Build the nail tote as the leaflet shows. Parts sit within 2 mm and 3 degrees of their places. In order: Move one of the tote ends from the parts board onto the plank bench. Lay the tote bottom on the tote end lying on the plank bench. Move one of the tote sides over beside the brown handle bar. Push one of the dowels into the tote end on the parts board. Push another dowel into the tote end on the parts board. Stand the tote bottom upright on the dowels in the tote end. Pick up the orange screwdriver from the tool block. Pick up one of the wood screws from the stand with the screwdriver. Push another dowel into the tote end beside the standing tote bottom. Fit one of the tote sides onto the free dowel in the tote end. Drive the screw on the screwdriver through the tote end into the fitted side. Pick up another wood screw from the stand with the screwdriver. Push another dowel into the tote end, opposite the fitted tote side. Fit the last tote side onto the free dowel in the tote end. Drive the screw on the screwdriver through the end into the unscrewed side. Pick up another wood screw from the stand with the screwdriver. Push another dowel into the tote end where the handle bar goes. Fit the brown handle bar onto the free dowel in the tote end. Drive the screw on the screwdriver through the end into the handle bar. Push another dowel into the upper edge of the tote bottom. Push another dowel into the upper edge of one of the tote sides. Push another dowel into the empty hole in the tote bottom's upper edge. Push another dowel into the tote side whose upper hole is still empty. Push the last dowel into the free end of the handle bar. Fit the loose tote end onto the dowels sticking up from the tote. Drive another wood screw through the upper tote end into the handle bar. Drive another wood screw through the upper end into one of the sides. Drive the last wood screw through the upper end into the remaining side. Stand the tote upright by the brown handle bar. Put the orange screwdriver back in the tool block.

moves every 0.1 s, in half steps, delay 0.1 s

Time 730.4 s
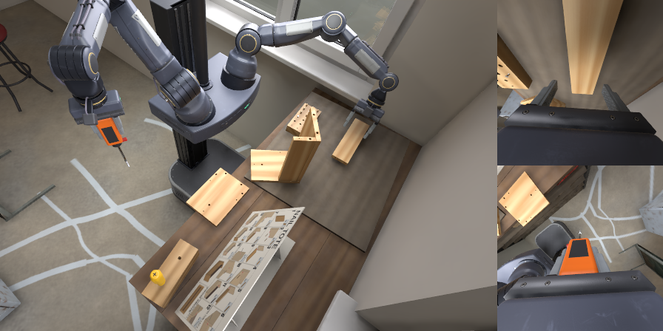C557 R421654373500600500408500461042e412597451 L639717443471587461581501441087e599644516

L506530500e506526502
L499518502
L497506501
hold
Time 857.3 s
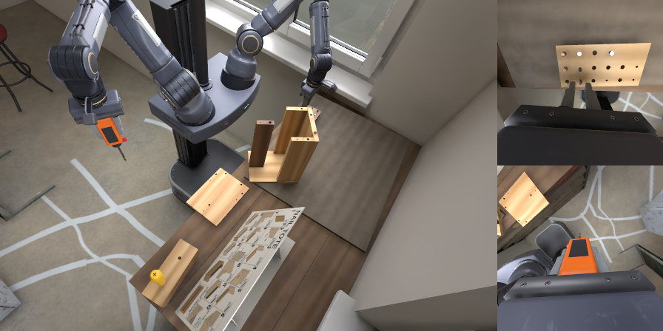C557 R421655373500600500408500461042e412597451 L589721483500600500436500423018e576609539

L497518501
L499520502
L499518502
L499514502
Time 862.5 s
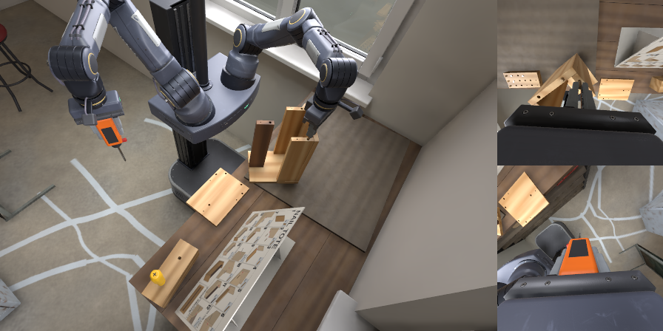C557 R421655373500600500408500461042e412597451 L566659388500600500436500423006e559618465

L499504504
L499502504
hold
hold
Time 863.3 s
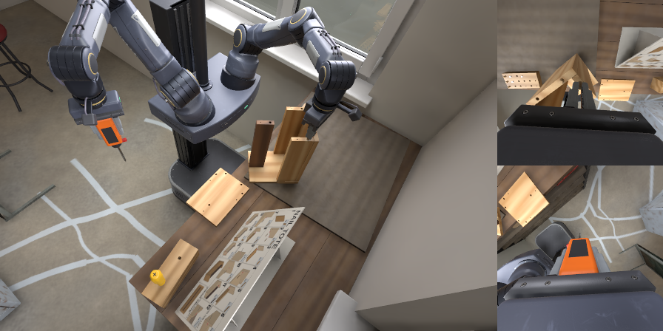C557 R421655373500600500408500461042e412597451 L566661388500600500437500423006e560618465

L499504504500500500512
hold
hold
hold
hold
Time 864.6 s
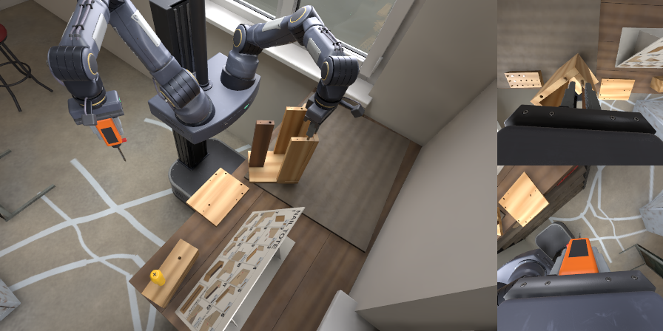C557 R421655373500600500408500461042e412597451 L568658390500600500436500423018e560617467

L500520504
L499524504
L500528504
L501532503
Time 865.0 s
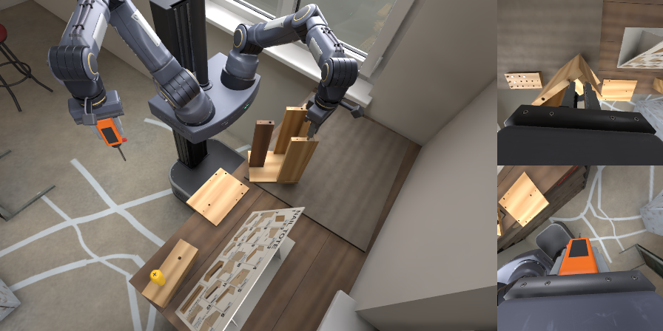C557 R421655373500600500408500461042e412597451 L568661391500600500437500423018e563617469

L499534502
L499534502
hold
hold
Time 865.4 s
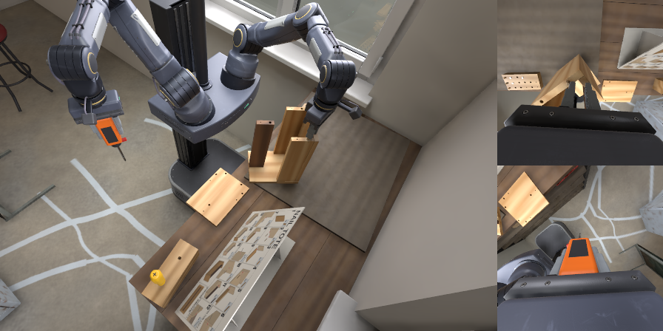C557 R421655373500600500408500461042e412597451 L568663391500600498437498423018e564617470

hold
hold
L501516503
L500500504
L499488504
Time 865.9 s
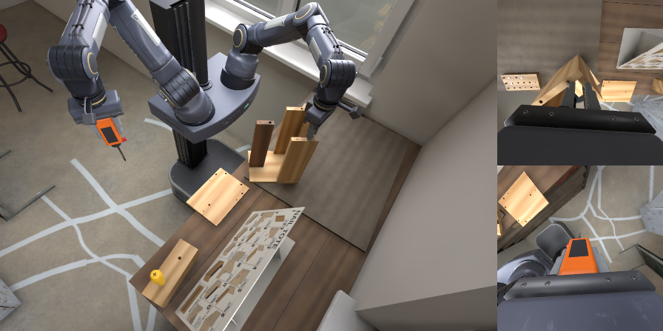C557 R421655373500600500408500461042e412597451 L568663391500600498437498423018e564617470

L500478506
L506462519
L513454535
L525460565502500501500
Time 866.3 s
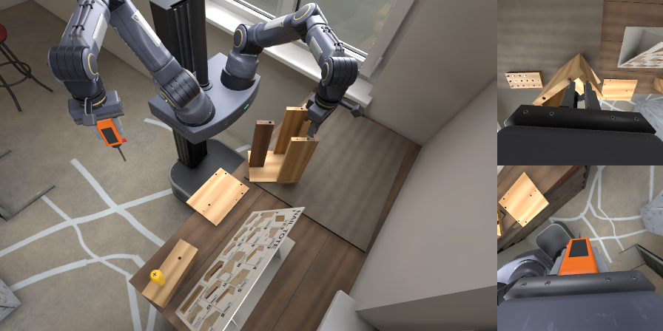C557 R421655372500600500408500461042e412597451 L569659392500600500436500423018e562616470

L536474592503498499500
L544492610504498500500e541464603
L543506614e537470608
L543522614504498501500e528474609
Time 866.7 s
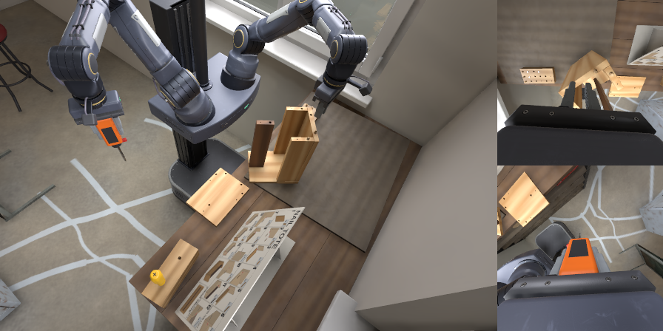C557 R421655373500600500408500461042e412597451 L575654409501600501437501422018e567608485

L542534612503496499500e515476604
L538548606503494499500e509482595
L537560601
L534570594502496501500
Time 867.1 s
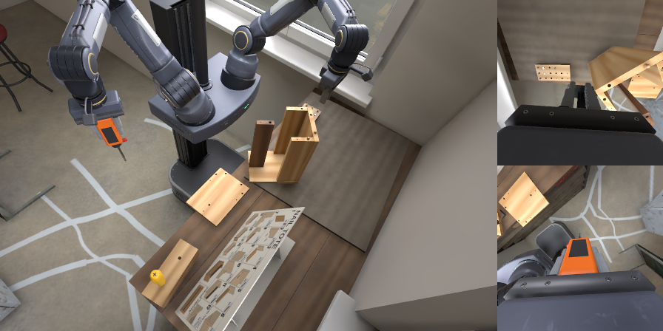C557 R421655373500600500408500461042e412597451 L584661431501600503439503421018e572603506

L531576588502496501500
L531582584502496501500
L531586584501496503500
L530584579499496502500
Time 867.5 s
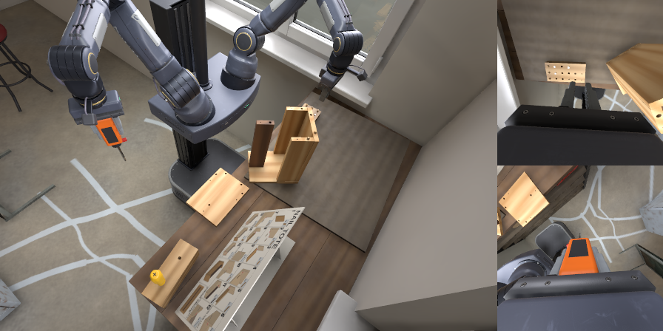C557 R421655373500600500408500461042e412597451 L591677449501600504441504419018e571602521

L533584578498496499500
L535586577498496499500e511514540
L536586575498496499500
L537586573496496500500
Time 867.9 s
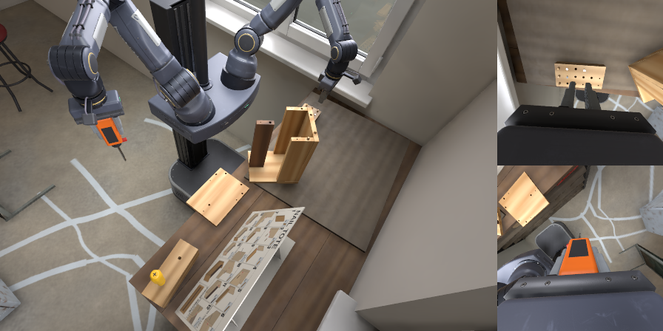C557 R421655373500600500408500461042e412597451 L598695465500600503444503417018e572603530

L534586570496494499500
L526580557496496499500
L517572536496498499500
L508554518
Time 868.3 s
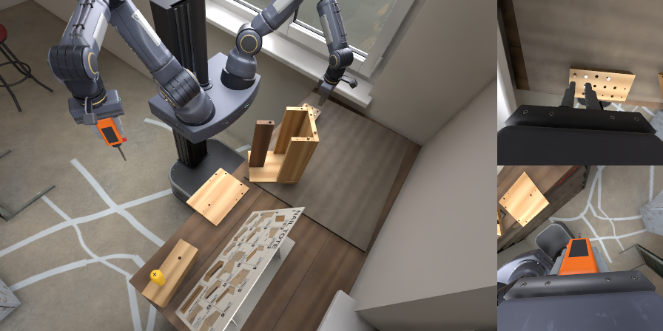C557 R421654373500600500408500461042e412597451 L604712479500600501446501416018e576608535

L502534507
L499516502
hold
hold
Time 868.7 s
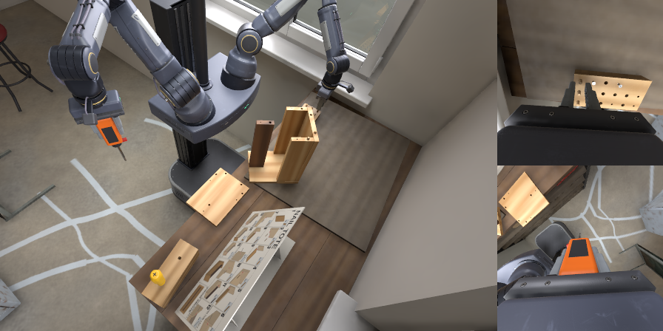C557 R421655373500600500408500461042e412597451 L606721481500600500446500416018e579611535

hold
L499504502
L499512502e510512502
L497520501
L497522501
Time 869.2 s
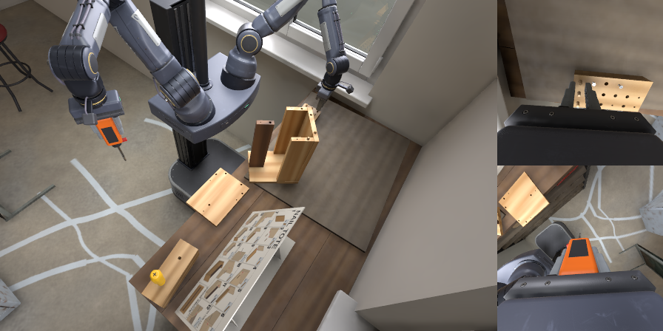C557 R421655373500600500408500461042e412597451 L606722481500600500446500416018e580612535

L499518502
L499512502
L500506500
hold
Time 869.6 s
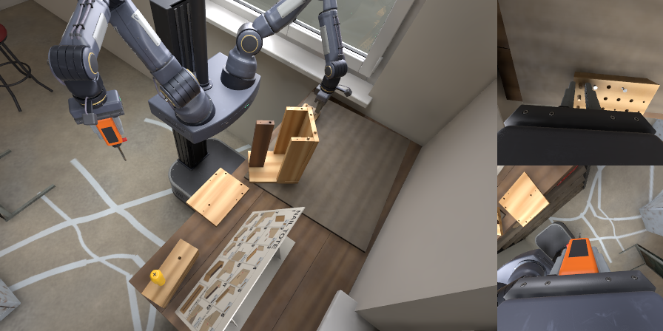C557 R421655373500600500408500461042e412597451 L606726481500600500446500416018e582614534

hold
L499500502500500500482
hold
hold
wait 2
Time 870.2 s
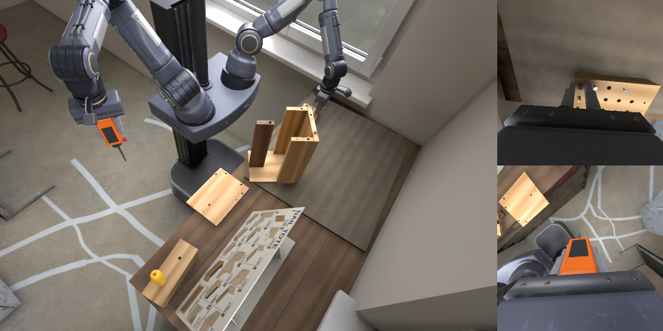C557 R421655373500600500408500461042e412597451 L606726481500600500446500416011e582615534

hold
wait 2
L497490501
L497480501
L498464499
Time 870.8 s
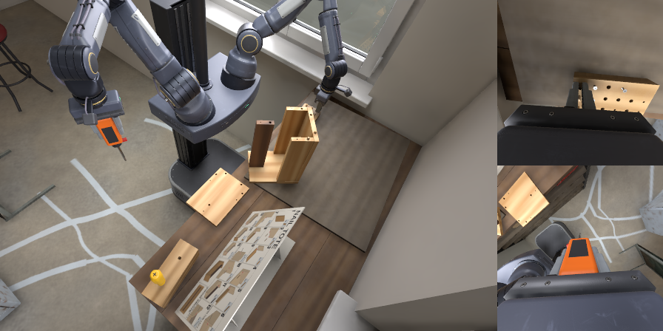C557 R421655373500600500408500461042e412597451 L605725481500600500446500416006e582614534

L496448494
L491428478502500501500
L484416458
L477412440504500501500
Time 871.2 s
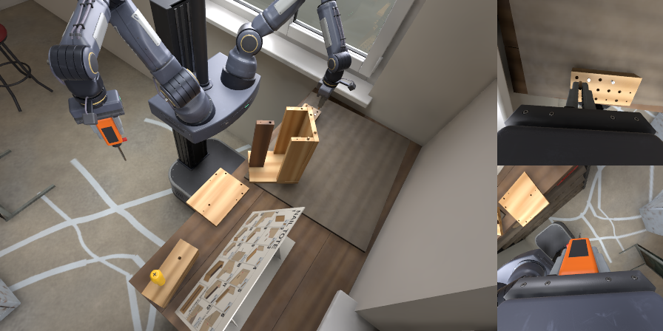C557 R421655373500600500408500461042e412597451 L604713478500600500447500415006e577609535

L471412428504500501500e487484472
L466412419504500501500e494490466
L462416418
L462414420
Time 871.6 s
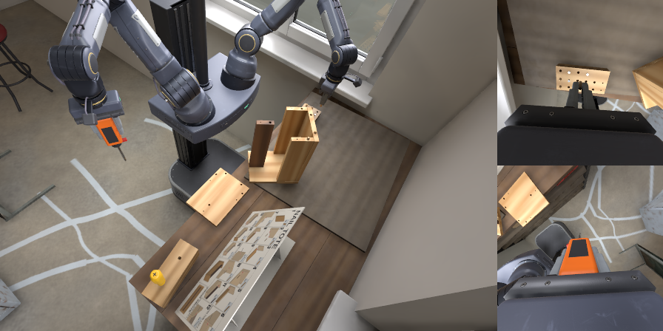C557 R421655373500600500408500461042e412597451 L598695463500600503447502415006e574605529

L463414422499502502500
L465410427
L466404432498500499500
L467400434496498499500
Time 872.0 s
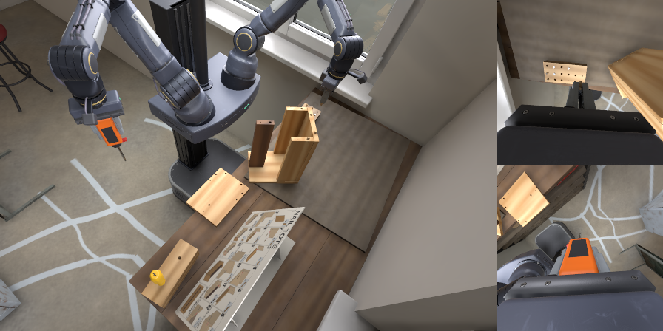C557 R421655373500600500408500461042e412597451 L591677447499600503446502416006e572603520

L466404436494498498500e491494460
L463408433494500498500e495498451
L458422429e493502440
L448446421498500499500e491508426
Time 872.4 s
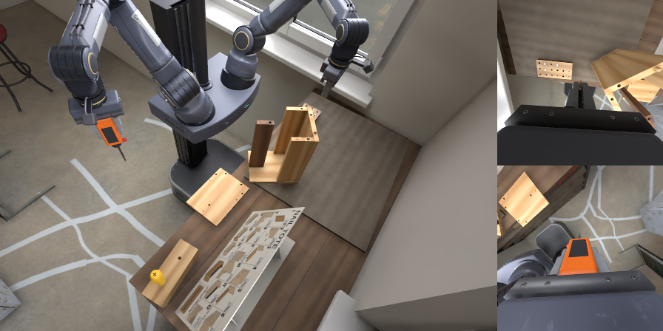C557 R421655373500600500408500461042e412597451 L584657433500600500447500415006e570601511

L443474419e491514420
L450506434
L465526455500500500500
L484530481
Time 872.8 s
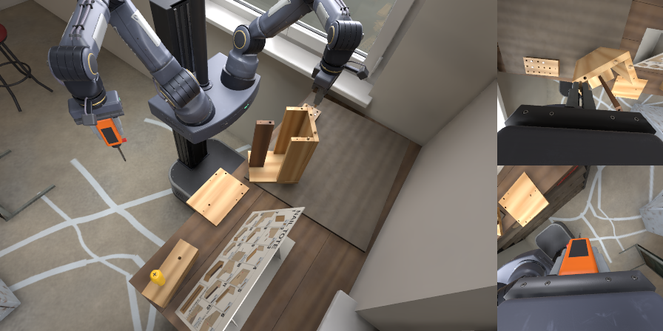C557 R421655372500600500408500461042e412597451 L573654417501600500447500415006e568604496

L495524496
L499514504
hold
hold
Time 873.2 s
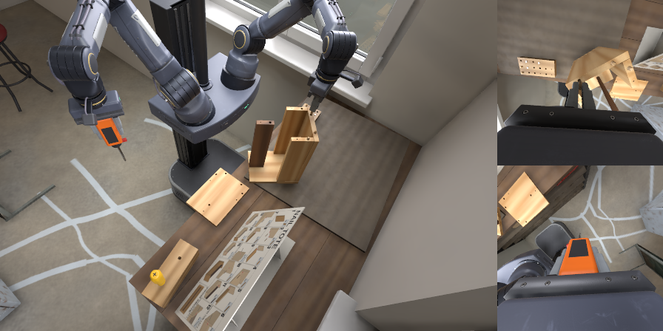C557 R421655373500600500408500461042e412597451 L572658415500600500447500415006e569605494

hold
L500500504
L502504505
L502508505
L500508504
L499508504
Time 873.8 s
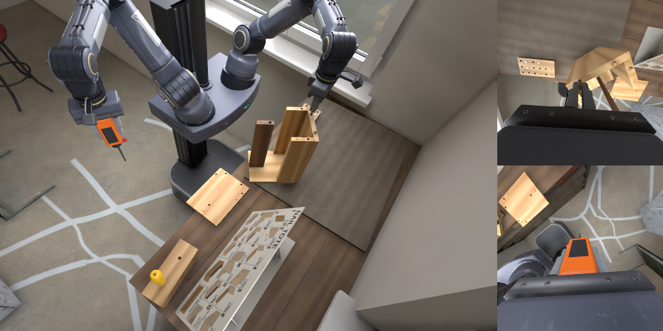C557 R421655373500600500408500461042e412597451 L572659416500600500447500415006e569605494

L499506504
hold
hold
hold
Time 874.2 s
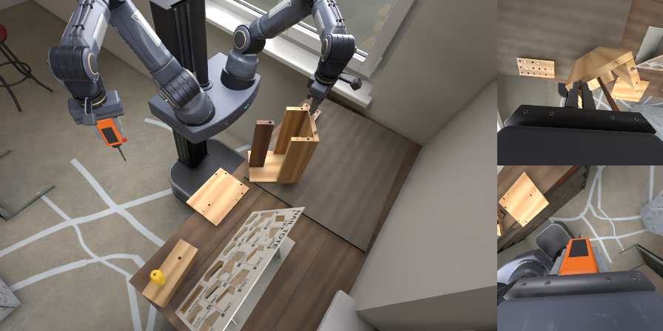C557 R421655373500600500408500461042e412597451 L572661416500600500447500415006e569605494

hold
hold
L500508504
L500514504
hold
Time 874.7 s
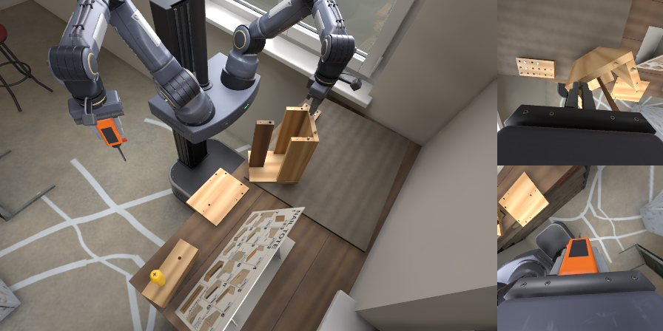C557 R421655373500600500408500461042e412597451 L572662416500600499447500415006e569605494

L501502503500500500512
hold
L501498503
hold
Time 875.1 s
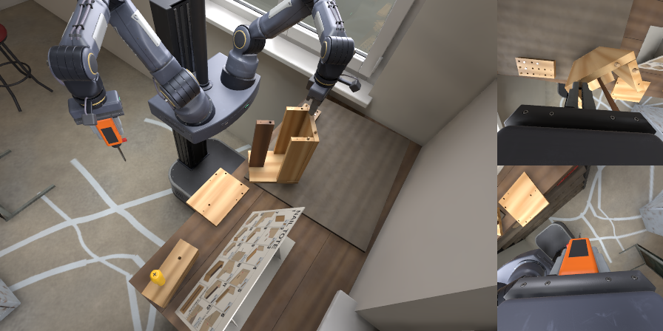C557 R421655373500600500408500461042e412597451 L572662416500600500447500415012e569605494

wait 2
L499496504
L499484504
L500474504
L504476512
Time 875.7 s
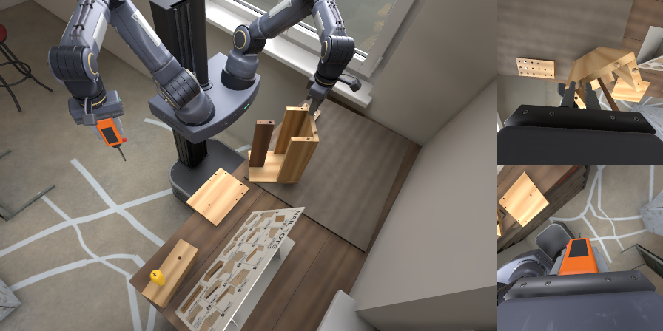C557 R421655373500600500408500461042e412597451 L572661416500600500447500415018e569605494

L509488521
L510502519
L506512513
L502520507
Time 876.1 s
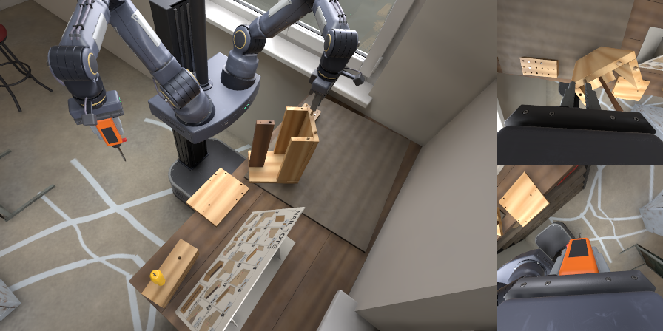C557 R421655373500600500408500461042e412597451 L573659418500600500447500415018e569604497

L500524504
L500530504
L501532503
L501534503
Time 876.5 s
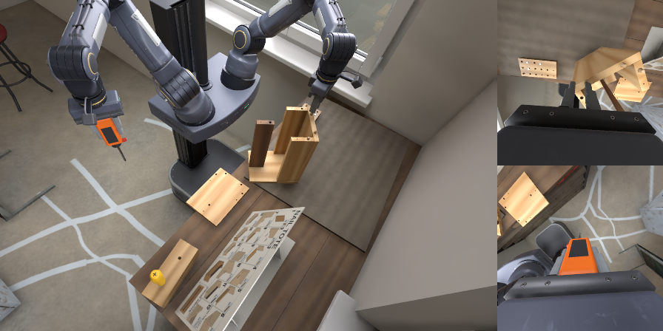C557 R421655373500600500408500461042e412597451 L574662419500600499447499415018e570604498

L503534503
L503534503e513514494
hold
hold
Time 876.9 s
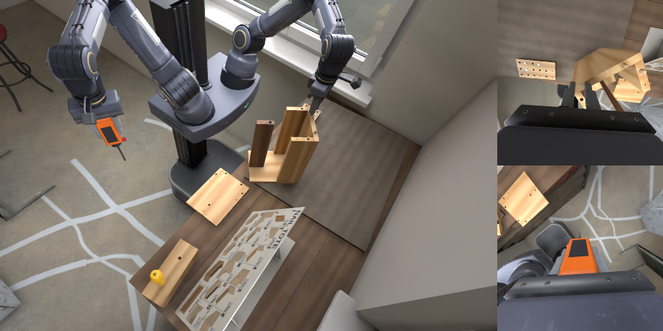C557 R421655373500600500408500461042e412597451 L574663419501600497447498415018e570604498

L503534503
hold
hold
L501522503
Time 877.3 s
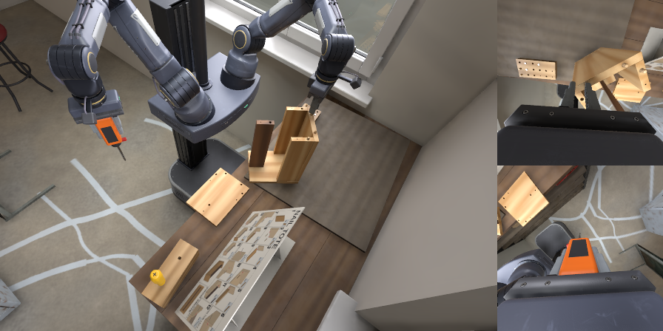C557 R421655373500600500408500461042e412597451 L574663419500600497447498415018e571605498

L500504504
L500492504
L500482504
L501466513
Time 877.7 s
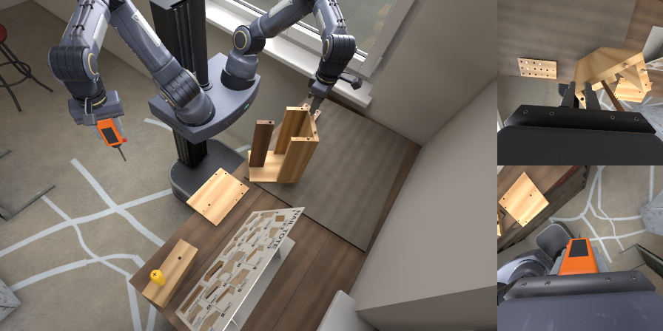C557 R421655373500600500408500461042e412597451 L574663419500600499447499415018e570605498

L506454530
L520464556
L531486584
L537524597499502502500
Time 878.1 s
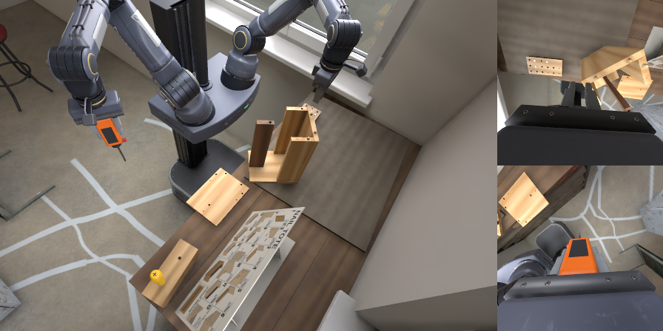C557 R421655372500600500408500461042e412597451 L576656427500600499447500415018e568602503

L536554592e500490581
L535578583502502501500e504498565
L532590574504502500500e503504548
L529594571e505506538
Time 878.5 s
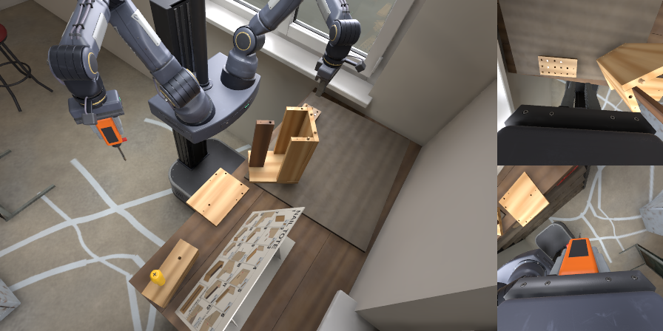C557 R421654373500600500408500461042e412597451 L584668445500600500445500416018e568599520

L529594571504500501500
L531592578
L531588582
L531582584499502497500
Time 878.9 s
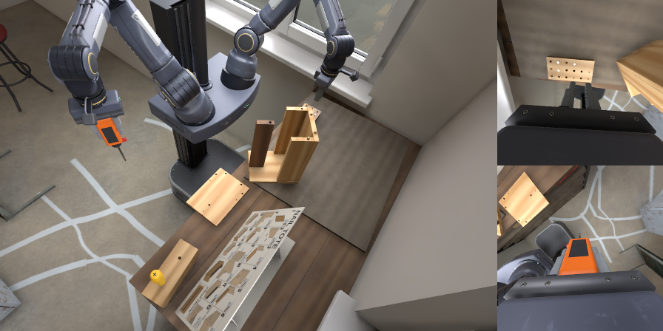C557 R421655373500600500408500461042e412597451 L590687460499600502445501416018e569601527

L532580586
L528580585498500499500
L527584583498500499500
L522582566
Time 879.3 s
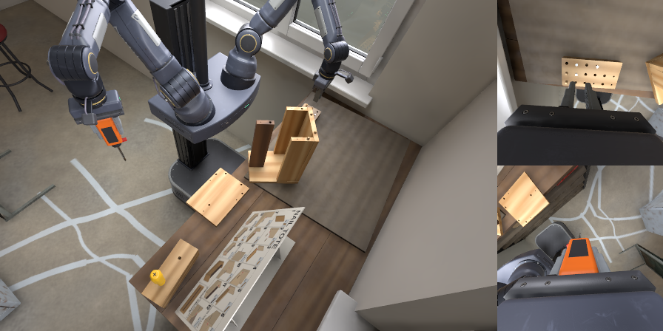C557 R421655373500600500408500461042e412597451 L596704477500600501445501417018e569602535

L515578546498502499500e530530516
L507562526
L502542511
L499520502
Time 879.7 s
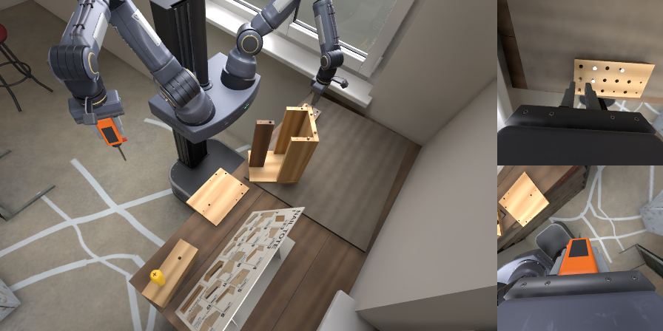C557 R421654373500600500408500461042e412597451 L599719485500600500444500417018e574607538

hold
L500500500
hold
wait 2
L497506501
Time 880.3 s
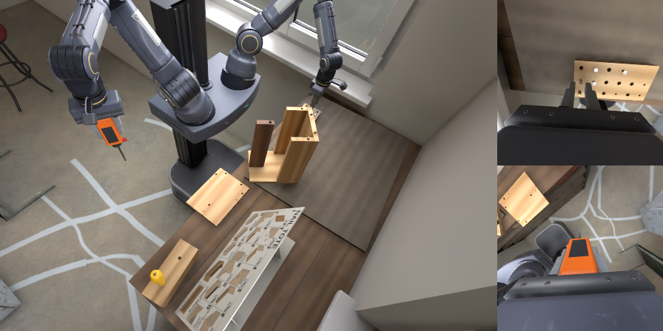C557 R421655373500600500408500461042e412597451 L599721485500600500444500417018e576608537

L497512501
L498518499
L500520500
L500520500
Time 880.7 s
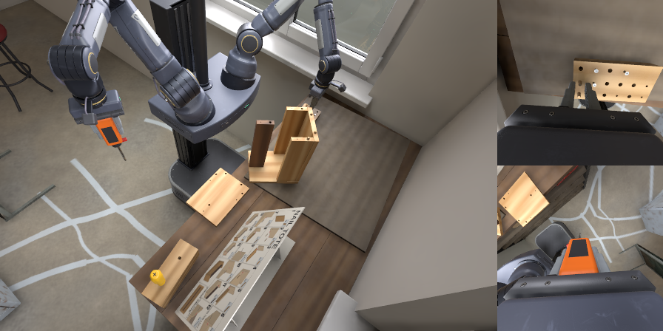C557 R421655373500600500408500461042e412597451 L599724485500600500444500417018e577610536

L499514502
hold
hold
L499500502500498500482
hold
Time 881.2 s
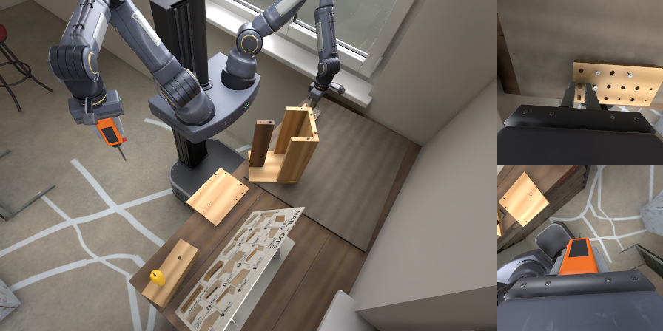C557 R421655373500600500408500461042e412597451 L599726485500600500444500417018e579611536

L500500500500500500500
hold
hold
hold
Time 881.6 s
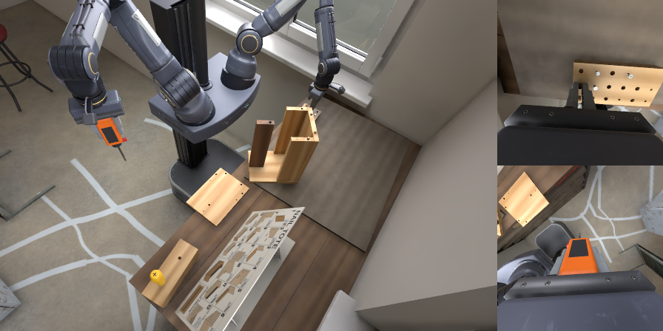C557 R421655373500600500408500461042e412597451 L599726485500600500444500417006e579611535

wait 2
L499492502
L497482501
L496464499
L494448493
L488430481502500501500
